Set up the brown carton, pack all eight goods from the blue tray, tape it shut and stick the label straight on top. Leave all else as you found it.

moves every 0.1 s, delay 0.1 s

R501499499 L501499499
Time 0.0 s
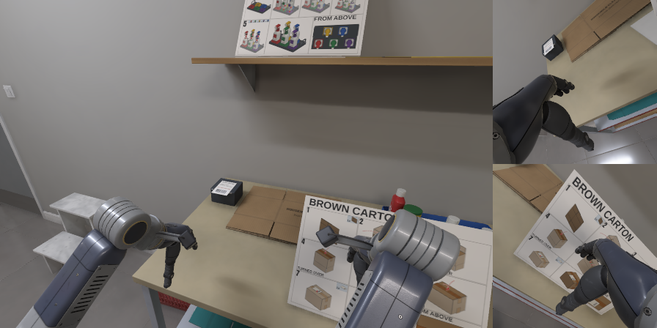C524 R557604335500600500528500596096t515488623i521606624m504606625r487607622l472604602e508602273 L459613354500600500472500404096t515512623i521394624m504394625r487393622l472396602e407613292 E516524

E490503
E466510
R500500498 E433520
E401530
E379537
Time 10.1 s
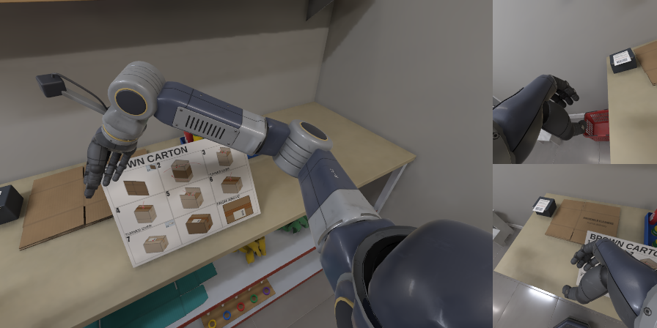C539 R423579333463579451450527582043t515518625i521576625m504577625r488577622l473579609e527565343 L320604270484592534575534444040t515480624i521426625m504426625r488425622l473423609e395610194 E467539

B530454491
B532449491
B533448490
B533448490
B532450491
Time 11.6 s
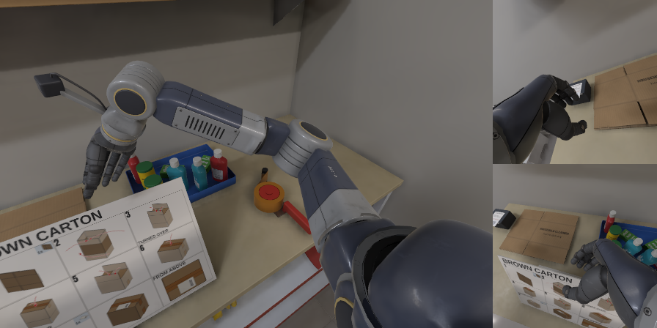C539 R423579332463579451450528582043t515518625i521576625m504577625r488577622l473579609e527565343 L319604269483593534575534444040t515480624i521426625m504426625r488425622l473423609e395610194 E467539

hold
hold
hold
hold
R499511498
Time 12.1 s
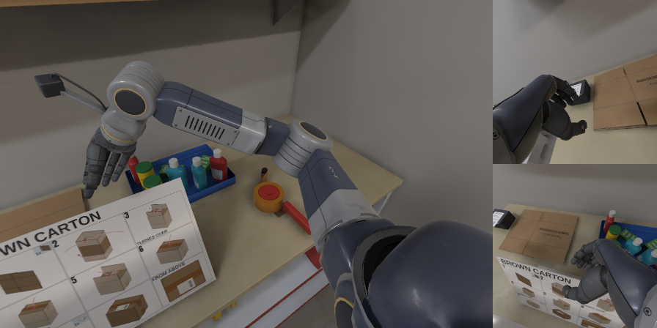C539 R423579332462579451450528582043t515518625i521576625m504577625r488577622l473579609e527565342 L319604269483593534575534444040t515480624i521426625m504426625r488425622l473423609e394610193 E467539

R497523498
R496527497500499500500
R495525496t500505500i500496500m500496500r500496500l500497500
R494522492i500495500m500495500r500495500l500491500e496511498
R494520489t500505500i500495500m500495500r500495500l500496500e494507498
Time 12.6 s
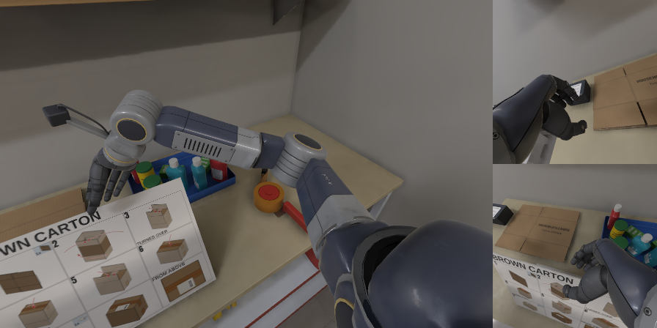C539 R420591330463579450450528582039t515520625i521574625m504574625r488575622l473577609e526571342 L319604269483593534575534444040t515480624i521426625m504426625r488425622l473423609e394610193 E467539

R493518488t500505500i500495500m500495500r500495500l500496500e494507498
R493517489t500504499i500498500m500499500r500496500l500497500
R497510493t501516496i500492498m500496499
Rt500505499i500497500m500498500
Rt501512497i500493499m500495499
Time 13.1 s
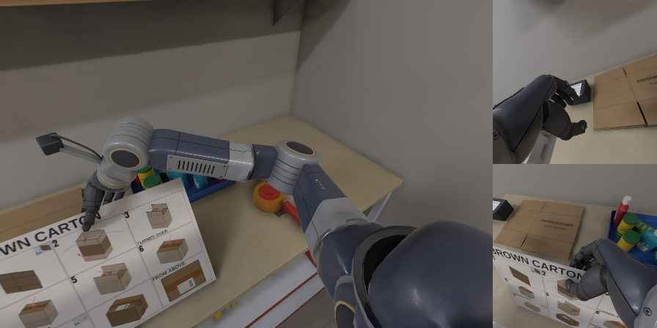C539 R416599325463579451450528582019t516533623i521565624m504568625r488568622l472570609e524575341 L319604269483593534575534444040t515480624i521426625m504426625r488425622l473423609e395610193 E467539

R502499500t500497501i500501501m500499500r500496500l500496500
Rt501509498i500495499m500496499r500494500l500494500
Rt502520492i499489496m500494498
Rt503530485i499483493m500490496r500496500l500496500
Rt503523488i500488495m500493497
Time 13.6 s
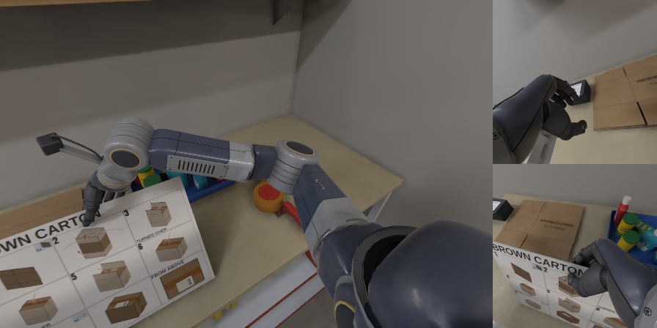C539 R416599325463579451450528582000t517545620i520558623m504561623r488562622l472564609e524575341 L319604269483593534575534444040t515480624i521426625m504426625r488425622l473423609e394610193 E467539

Rt502519490i500485494m500495498r500497500l500497500
R503498498501500501500i500483494
R508493488504500503500t502519490i499482493m500494499r500497500l500497500
R515486477507499505500t502520490i499481493
R520483470510499506500t502521489i498481492m501494498r500497500l500497500e512494503
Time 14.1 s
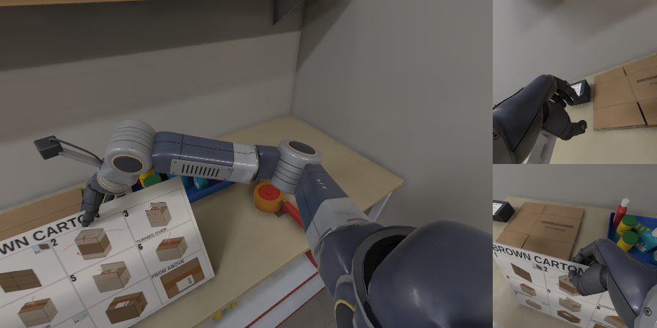C539 R418597322461580454449523583000t517546619i522558624m504558623r488558622l472560610e525575341 L319604269483593534575534444040t515480624i521426625m504426625r488425622l473423609e395610193 E467539

R521484468510500506500t502523488i498480492m501493498r500497500e510492503
R520486471509500505500e505492502
R516485476507500505500t502524487i498480491m500492497r501494497l500498500e501492501
R509477486504500503500t502526486i496480491m500491497r501493497l501497499e497487501
R504470495e495482501
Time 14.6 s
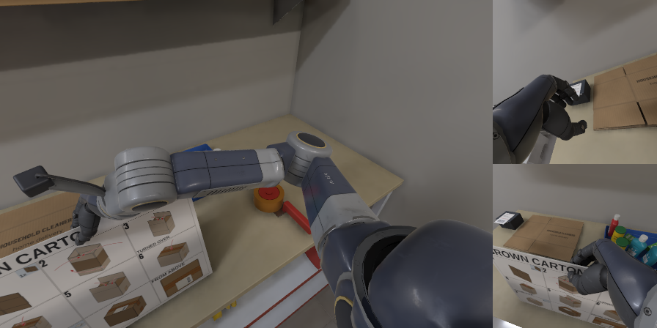C539 R426590309453582467448505585000t518545621i524557625m505557624r488556622l472558610e529571342 L319603269483593534575534444040t515480624i521426625m504426625r488425622l473423609e394610193 E467539

R502478499i499479490m500491496r500497499l501498499
Rt504527485i502477490l500499500
Rt503526485r500499500
hold
Rt501527485r501495498l500499500
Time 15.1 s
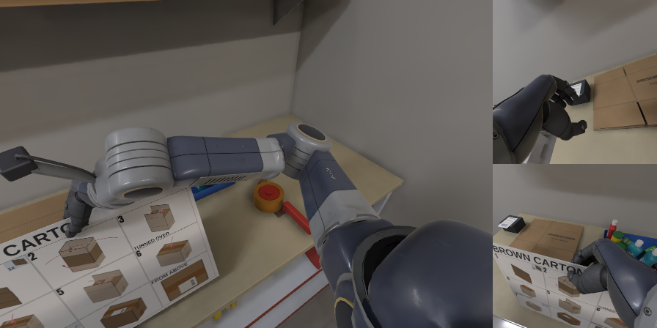C539 R427582308453582468448503585000t518545621i522557625m504555624r488554621l473555609e527566342 L319604269483593534575534444040t515480624i521426625m504426625r488425622l473423609e394610193 E467539

hold
R503499500
hold
R502499500
hold
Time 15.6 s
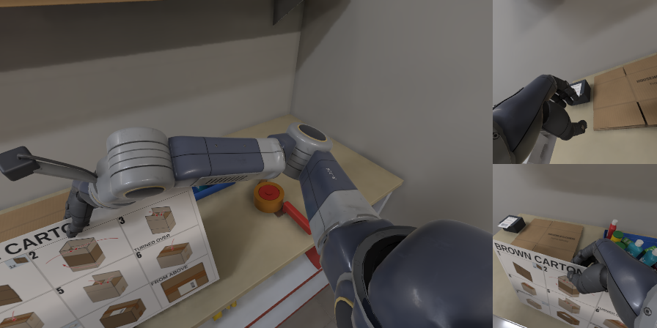C539 R427582308453582468448504585000t518545622i522557625m504555624r488553621l473554609e528566342 L319604269483593534575534444040t515480624i521426625m504426625r488425622l473423609e394610193 E467539

hold
hold
R522495511501505503500
R542492522501511505500e542507502
R551490527501514506500t500527485l500499500e552507500
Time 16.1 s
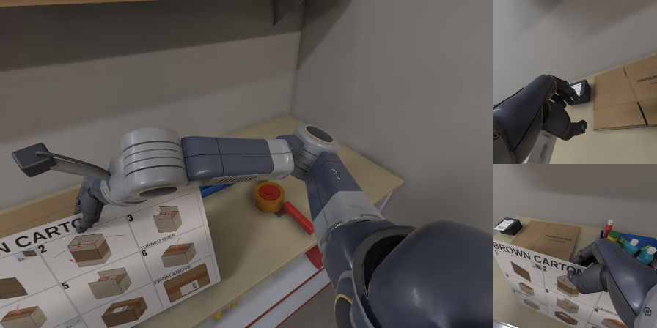C539 R433581311449581471452501588000t518545622i522557625m504555624r488553621l473554609e532567343 L319604269484593534575534444040t515480624i521426625m504426625r488425622l473423609e395610193 E467539

R550490527501514506500e551509496
R548490526501513506500e550511491
R546490526501513506500i497477489r500497499e550513487
R546490527500513506500e550515482
R546490527500513506500e547516478
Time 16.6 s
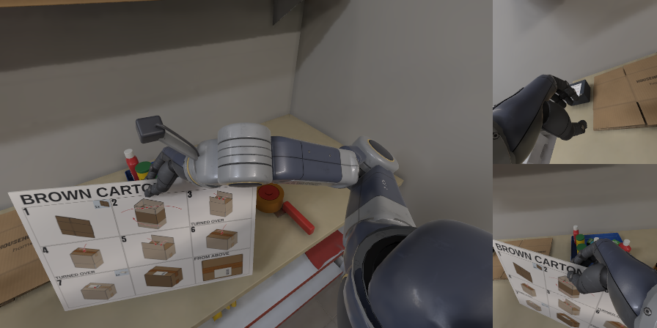C539 R458576327434574487476496597000t518545622i522557625m504555624r488552621l473553609e559572339 L319604269483593534575534444040t515480624i521426625m504426625r488425622l473423609e394610193 E467539

R546489527500514505500e542514477
R546489527500514504500e538513475
R545489527500513504500e534514473
R544489528500513504500e529513473
R543488529500514504500e525510475
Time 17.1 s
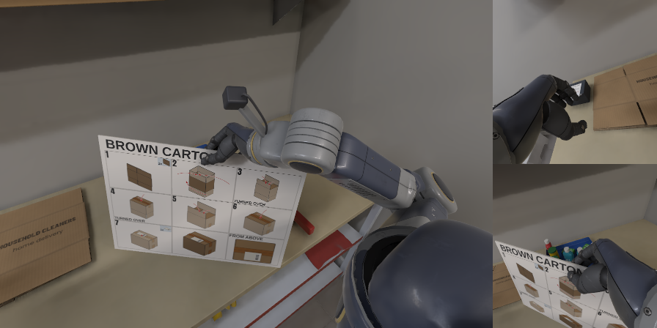C539 R482570343427568505502495600000t518545622i521557625m504555624r488552621l473553609e582581325 L319604269483593534575534444040t515480624i521426625m504426625r488425622l473423609e394610193 E467539

R543488529500514503500t499527485i499476488e521506477
R542488529501514502500e517502480
R541487530501515501500e513499486
R540487532501515500500e510496490
R538488533501515500500e508493493
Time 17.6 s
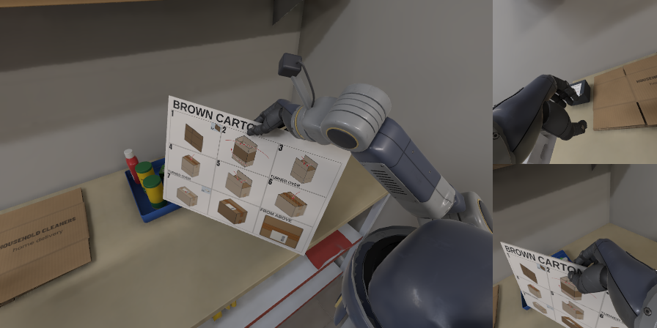C539 R505564361428565526529495596000t517545622i518558625m504554624r488551620l473553609e592584314 L319604269483593534575534444040t515480624i521426625m504426625r488425622l473423609e394610193 E467539

R537489533501516499500e507491496
R537490534502516498500e506490497
R536492535501515497500e503490500
R536495536501515497500t500526485i501476488r500499500e501491502
R534500537500515497500e501492503
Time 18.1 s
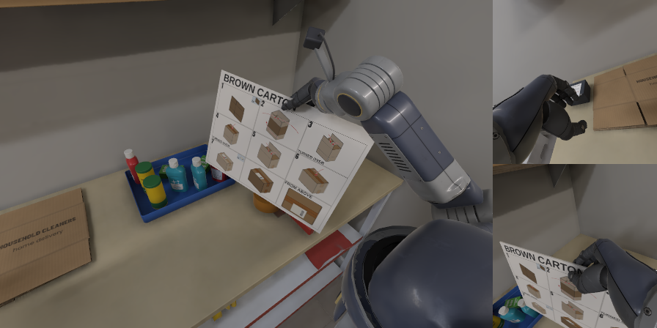C539 R525559381441567545555492583000t516545622i519558625m504555624r488551621l473553609e596579311 L319604269483593534575534444040t515480624i521426625m504426625r488425622l473423609e394610193 E467539

R534504538499514497500e498493505
R533509538497513498500e497496506
R531514537496512499500e495498507
R530519536495511499500r500496498e494499508
R530522535494509499500e493498509
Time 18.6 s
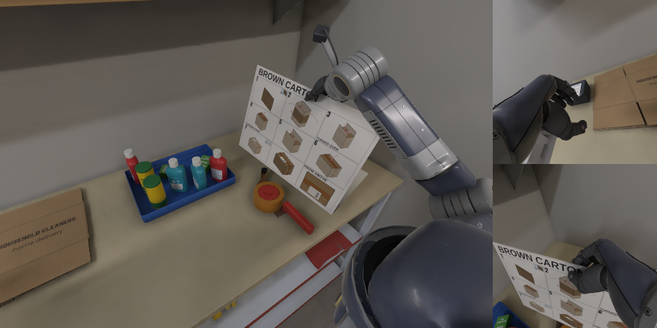C539 R544565403456572554573493568000t517545622i521557625m504555624r488553622l473553609e595576313 L319604269483593534575534444040t515480624i521426625m504426625r488425622l473423609e394610193 E467539

R529525534493508499500e492499510
R528526534492508500500e490498512
R527528533491508500500e487496515
R524527530492507499500e487496514
R514519517
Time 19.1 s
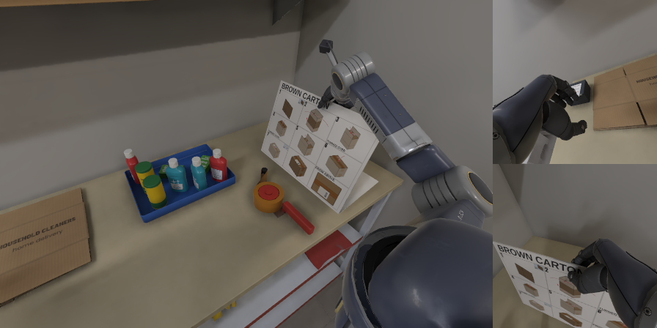C539 R560580422465581548583502556000t517545622i521557625m504555624r487553621l473553609e590575319 L319603269483593534575534444040t515480624i521426625m504426625r488425622l473423609e394610193 E467539

R504511504499501500500
R499513498
R501519499
R510519505498500503500
R519514512496500507500
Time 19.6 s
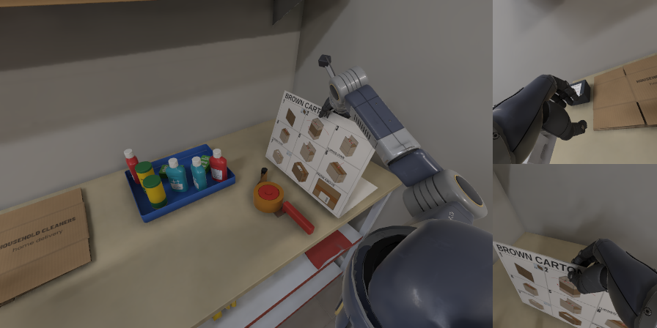C539 R564591426466582546584504555000t517545622i521557625m504555624r487553621l473553609e588578320 L319603269483593534575534444040t515480624i521426625m504426625r488425622l473423609e394610193 E467539

R526511516494500509500e493493509
R531511518494500509500e491489512
R530511518494500509500e487487514
R526511515495500509500e484487517
R515506508497501505500t499526485m501491495e489490510
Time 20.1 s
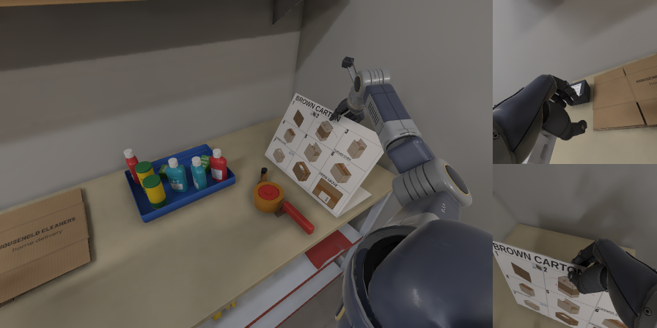C539 R578598435452579537581524553000t517545622i521557625m504555624r487553622l473553609e584575325 L319603269483593534575534444040t515480624i521426625m504426625r488425622l473423609e394610193 E467539

hold
hold
hold
R502502499499500500500t499521490i499482492m501494497r501497499
Rt499507497i499494498m500498499r500499500
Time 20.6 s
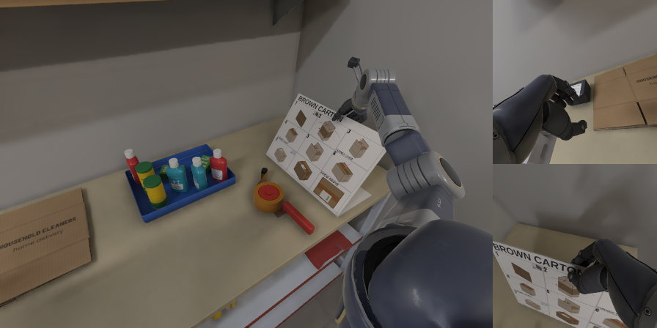C539 R580599437450578536580527553000t517545622i521557625m504555624r487553621l473553609e582573327 L319604269483593534575534444040t515480624i521426625m504426625r488425622l473423609e394610193 E467539

Rt499499500i499501500m500501500r500501500l500501500
Rt499498500i498502500m499502500r500502500l500502500
Rt499498500i500503500m500503500r500504500l500504500
Rt499497500i500504500m500504500r500505500l500505500
Rt498484501i500512500m500513501r500514500l498515500
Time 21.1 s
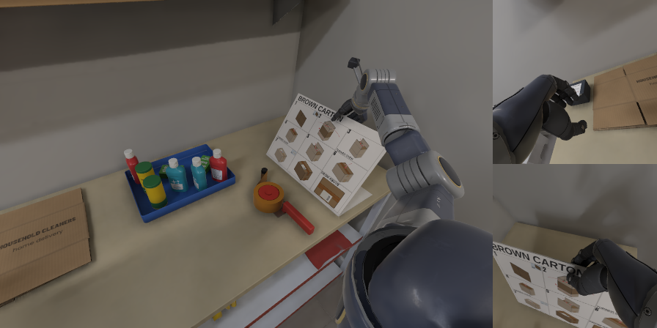C539 R580599436450579536580528552003t517540623i522559625m504558624r487556622l473556609e581573327 L319604269483593534575534444040t515480624i521426625m504426625r488425622l473423609e394610193 E467539

Rt498476501i500514500m500515501r500517500l499514501
Rt499482501m500512501l500511501
Rt500492500i499505500r500507500l501509500
hold
hold
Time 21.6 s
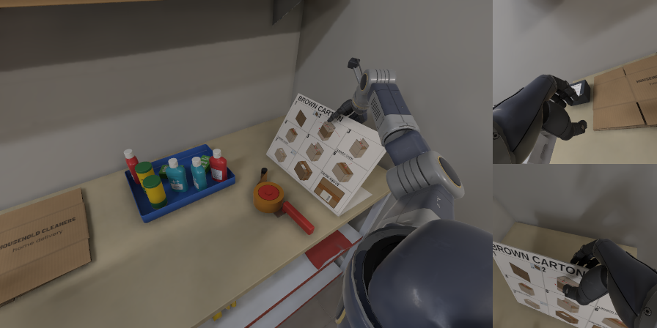C539 R580599436450579536580528552040t515519624i521574625m504574625r487574622l472573610e581573327 L319604269483593534575534444040t515480624i521426625m504426625r488425622l473423609e394610193 E467539

R501497498t500500501
R508487493
R515475488
R519470485
R518472486
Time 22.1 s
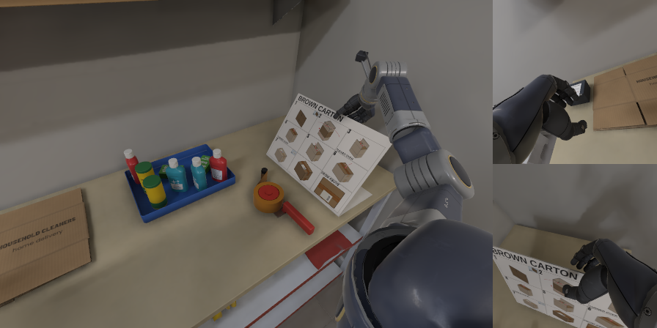C539 R585593433450579536581528552040t515519625i521574625m504574625r487575622l473577609e584571326 L319604269483593534575534444040t515480624i521426625m504426625r488425622l473423609e394610193 E467539

R511483491
R503494497
hold
hold
R500499498
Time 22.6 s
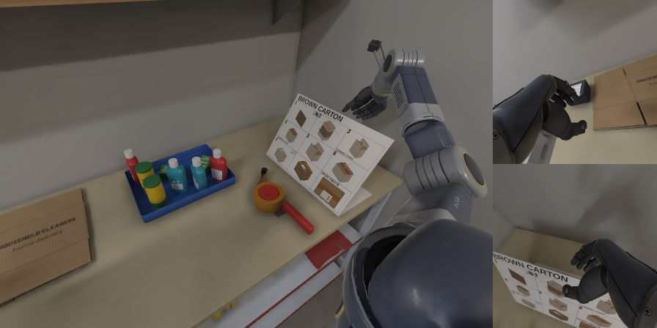C539 R588587431450579536580528552040t515519625i521574625m504574625r487575622l473577609e586568324 L319604269483593534575534444040t515480624i521426625m504426625r488425622l473423609e394610193 E467539

hold
R497495498502495498500t500492500i500508500m500508500r500508500l500508500 L511499505501501501500t500498500r500502500l500502500
R491488497505487494500i500509500m500509500r500509500 L529497518501504504500t500490499i500504500m500503500
R482486496507481491500 L543501528501505505500t500497500i500501500m500501500
R472490494507479490500e506507494 L548510531501505504500t501489498i500506499m500504499
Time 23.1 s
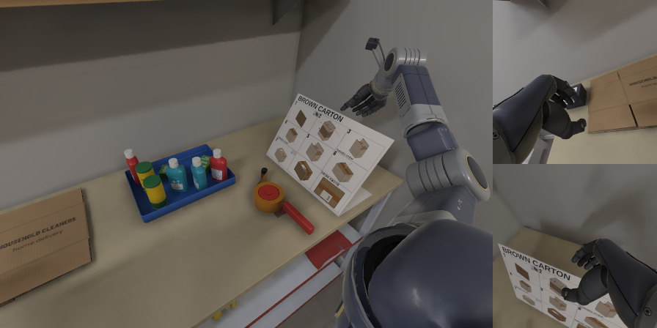C539 R586584430450580533574520564054t515512625i521582625m504582625r487582622l473584610e587568324 L327603274481592535572538441033t515475624i521428625m504427625r488427622l473424609e396613194 E467539

R462495492507478490500l500501500e505510494 L549516532501504503500t500504500i500500501m500501500
R454499491507478490500e502514495 L548518532500504502500t500505501i500499501m500500501e520519511
R449502490507479490500e499516497 L548517533500504502500e518516512
R446505489507479491500e497516499 L547515534500504502500m500499500e516514514
R445507489507479491500e495514501 L548513535499504503500e514511516
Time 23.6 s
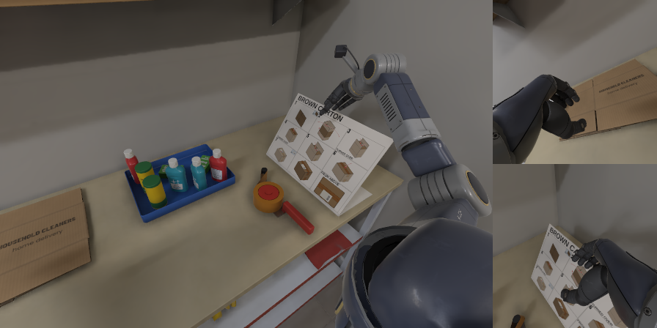C539 R562583426455586524544498590057t515511625i521583625m504583625r487583622l473586609e589575320 L354611293479590537565542436035t515478624i521428626m504428626r488427622l473425609e407624200 E467539

R445508489507479491500e493512503 L548512535499504503500e511508517
R445508489507479491500e491510505 L548511535499504502500
R446508489506478490500e489508507 L548511535499504502500
R448508490506478490500e488505509 L548512534499503502500
R449508490507479491500e487506509 L548513534499503502500
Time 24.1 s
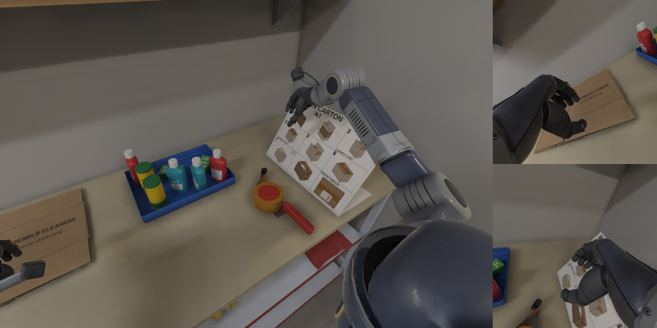C539 R532588420463591518503481598057t515511625i521583625m504583625r487583622l473586609e585581322 L380618313477590537558543431036t515478625i521428626m504427625r488427622l473425609e413628209 E467539

R450508490507479491500e486504510 L548513534500503502500
R452509490507479491500e485502511 L548513533500503502500
R452510489507479490500 L548513533500503501500
R452511488507479490500 L548513532500503501500
R452512488507479491500 L549514532501502502500
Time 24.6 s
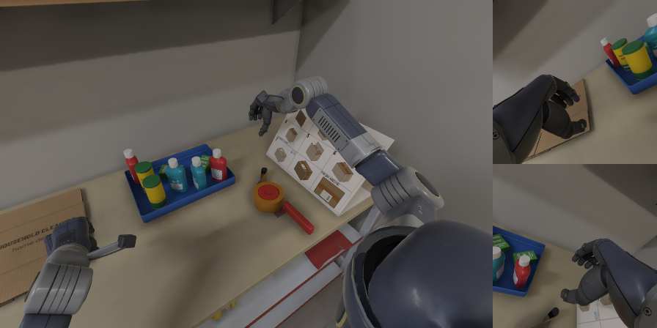C539 R506594415473595518460473588057t515511625i521583625m504583625r487583622l473586609e577583327 L407625332476590537553544428036t515478625i521428626m504427625r488427622l473425609e414627223 E467539

R453512488507479491500e479500512 L548514532501502502500e504490535
R453514487507479491500e478498512 L549514532501503501500e505488537
R452514486507479491500e476499512 L549513532501503501500e511487539
R452516484507479490500e473499512 L538510524
R452517484508479491500e471500511 L517503510501501501500
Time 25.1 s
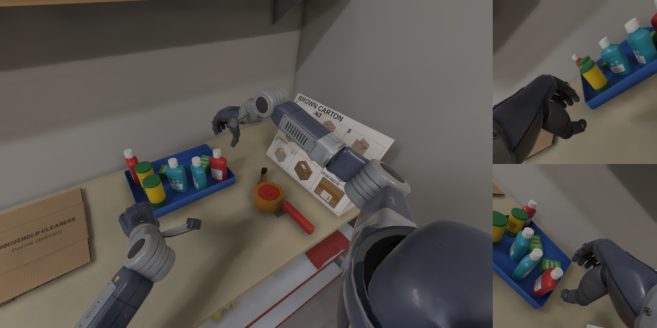C539 R482601410482596521428473564057t515511625i521583625m504583625r487583622l473586609e566583333 L431633348475589539549546426036t515478625i521428626m504427625r488427622l473425609e418622243 E467539

R451517483508479491500e469500510 L503500500
R451517482508479490500e465499510
R453518482508479490500e465498508
R454518483508480491500
R455518483508480491500
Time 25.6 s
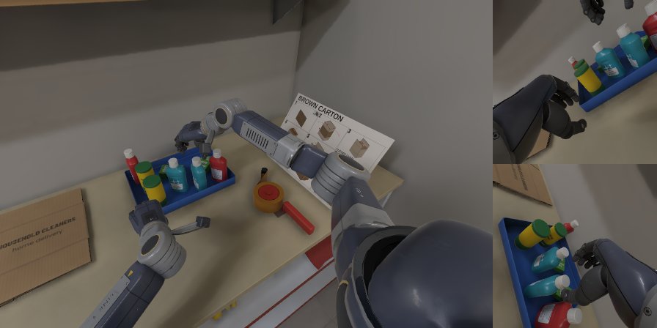C539 R456612402490595529405482526057t515511625i521583625m504583625r487583622l473586609e549582339 L436634351474588540548547426036t515478625i521428626m504427625r488427622l473425609e420621246 E467539

R456518482508479490500
R466513486506484493500
R484505492503493497500
hold
hold
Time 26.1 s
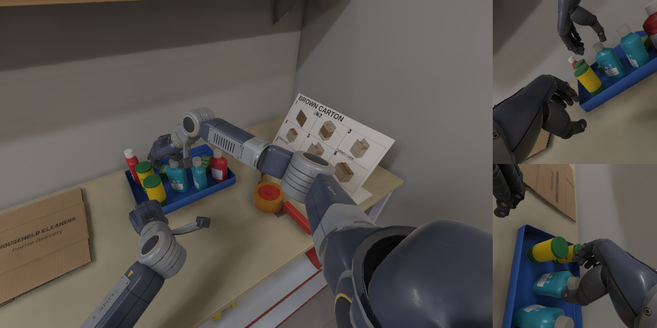C539 R438620395494593537400495495057t515511625i521583625m504583625r487583622l473586609e532582340 L436634351474588540548547426036t515478625i521428626m504427625r488427622l473425609e421621246 E467539

hold
hold
hold
R498499498 L498500498
R498498497 L498500498
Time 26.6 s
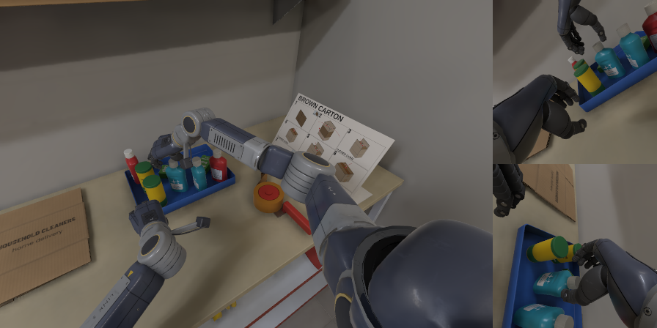C539 R438619395493593537400495495057t515511625i521583625m504583625r487583622l473586609e532582340 L436634351474588540548547426036t515478625i521428626m504427625r488427622l473425609e420621246 E467539

hold
R500499498
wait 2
B500503500
B500510500
B501520500
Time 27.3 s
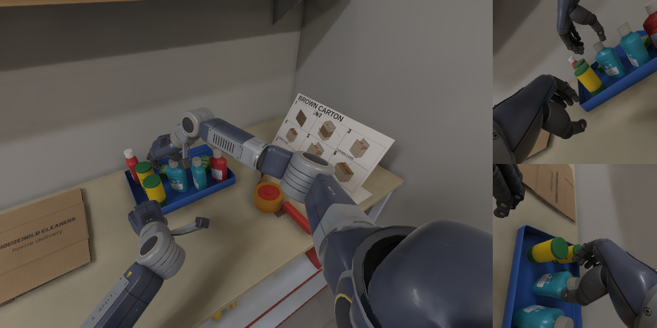C539 R437619395493593537400495495057t515511625i521583625m504583625r487583622l473586609e531582339 L435634351474588540548547426036t515478625i521428626m504427625r488427622l473425609e420621246 E467539

B501530500
B502538500
L497499497 B502546500
B502552500
B502558500
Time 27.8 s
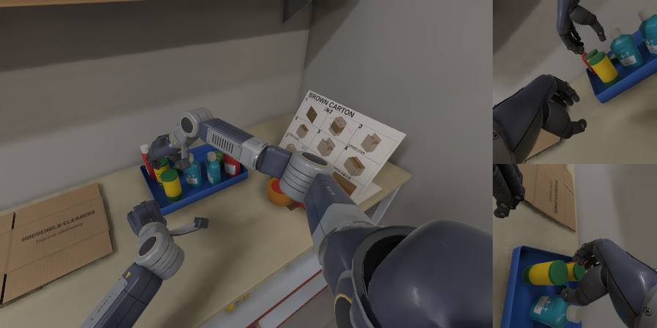C539 R436619395493593537400495495057t515511625i521583625m504583625r487583622l473586609e528581338 L435634351474588540548547426036t515478625i521428626m504427625r488427622l473425609e417622244 E467539

B502562500
B502565500
B503567500
B503569500
B503568500
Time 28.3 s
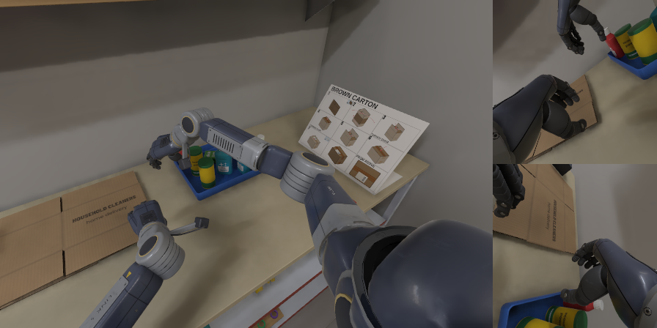C539 R437619395493593537400495495057t515511625i521583625m504583625r487583622l473586609e528582338 L435634351474588540548547426036t515478625i521428626m504427625r488427622l473425609e416621244 E467539

B502565500
B502561500
B502557500
B502551500
B502545500
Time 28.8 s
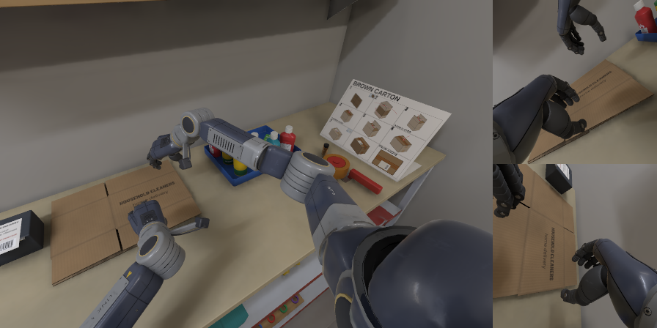C539 R437619395494593537400495495057t515511625i521583625m504583625r487583622l473586609e532582340 L436634351475588540548547426036t515478625i521428626m504427625r488427622l473425609e421621246 E467539

B502537500
B501528500
B500519500
B500509500
hold
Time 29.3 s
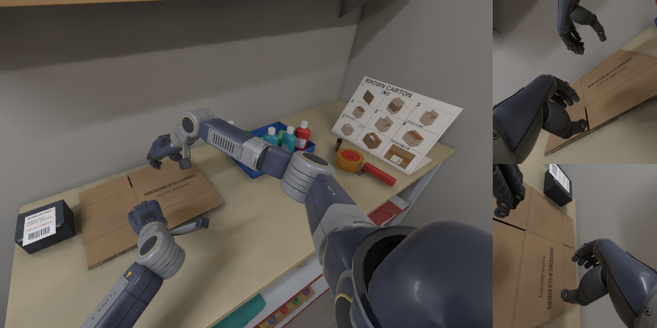C539 R437619395494593537400495495057t515511625i521583625m504583625r487583622l473586609e532582340 L436634351475588540548547426036t515478625i521428626m504427625r488427622l473425609e421621246 E467539

hold
hold
hold
hold
hold
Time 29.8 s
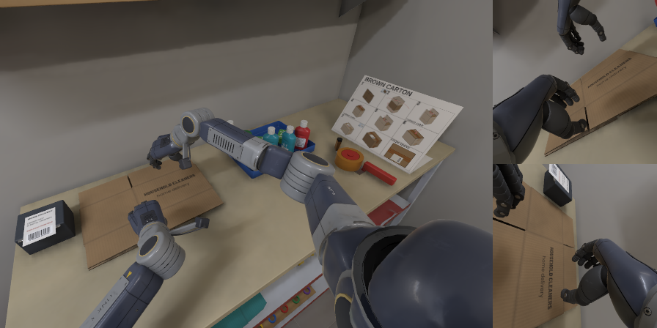C539 R437619395493593537400495495057t515511625i521583625m504583625r487583622l473586609e531582339 L435634351474588540548547426036t515478625i521428626m504427625r488427622l473425609e420621246 E467539

hold
hold
R501500499 L500500499
R500505498e498506500 L500505499e500505501
R500513498e497514500 L500514498e500514501
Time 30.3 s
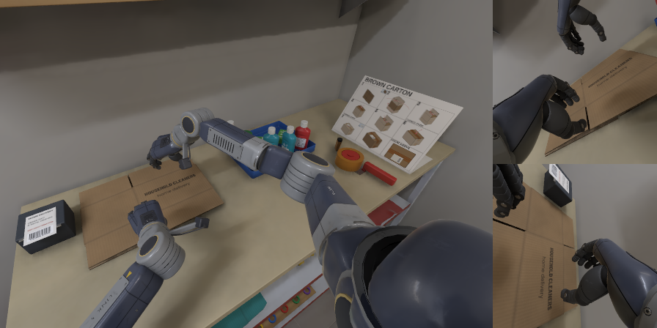C539 R437619395493593537400495495057t515511625i521583625m504583625r487583622l473586609e532582340 L435634351474588540548547426036t515478625i521428626m504427625r488427622l473425609e420621246 E467539

R500520498e497520500 L500521499e500520500
R500522499e497522499 L499522499e500521500
R500520499e497521500 L500520499e500520501
R500514498e498517500 L500514498e499517502
R500506498 Le499509502
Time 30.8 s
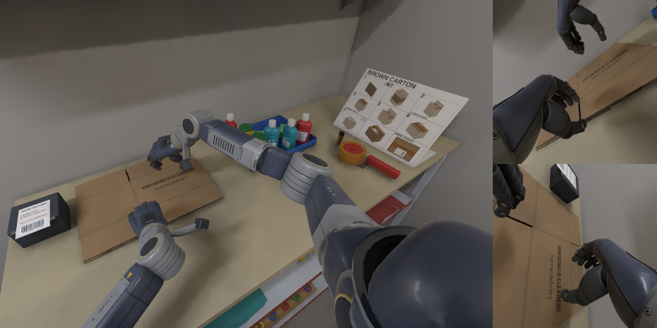C539 R437620395493593537400495495057t515511625i521583625m504583625r487583622l473586609e532583340 L435635351474588540548547426036t515478625i521428626m504427625r488427622l473425609e420623245 E467539

L500500499
hold
hold
hold
E502500
E519499
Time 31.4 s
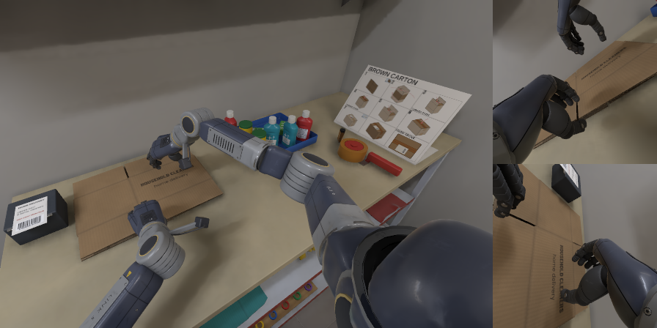C539 R437619395493593537400495495057t515511625i521583625m504583625r487583622l473586609e532582340 L435634351474588540548547426036t515478625i521428626m504427625r488427622l473425609e420621246 E467539

E547498
E576498
E591498
E584498
E557498
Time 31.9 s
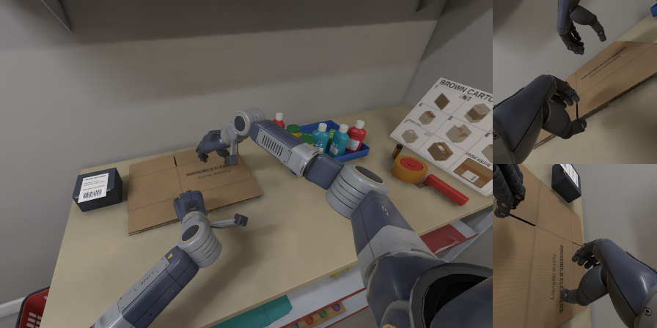C539 R483619405503593538402495522057t515511625i521583625m504583625r487583622l473586609e559582327 L470634364486588545526547416036t515478625i521428626m504427625r488427622l473425609e427622266 E482539

hold
hold
hold
hold
hold
